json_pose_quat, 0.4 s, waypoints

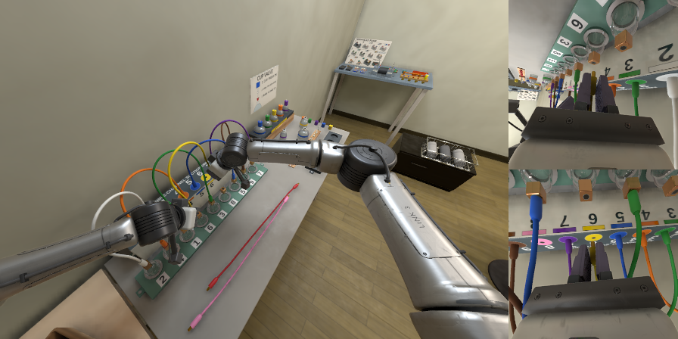R 669 -83 151, 45 38 -81, -65 76 0, 12. L 557 33 126, 50 -29 -82, 52 86 1, 12. Base. Camera 232 -34 604, 62 -30 -73, -43 -90 0
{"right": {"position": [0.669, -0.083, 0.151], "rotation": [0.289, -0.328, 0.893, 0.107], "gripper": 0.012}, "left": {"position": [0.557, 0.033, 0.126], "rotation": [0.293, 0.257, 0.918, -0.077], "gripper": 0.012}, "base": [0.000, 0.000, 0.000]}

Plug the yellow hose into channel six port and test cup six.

{"right": {"position": [0.697, -0.061, 0.138], "rotation": [0.293, -0.322, 0.894, 0.103], "gripper": 0.000}, "left": {"position": [0.570, 0.025, 0.112], "gripper": 0.000}}
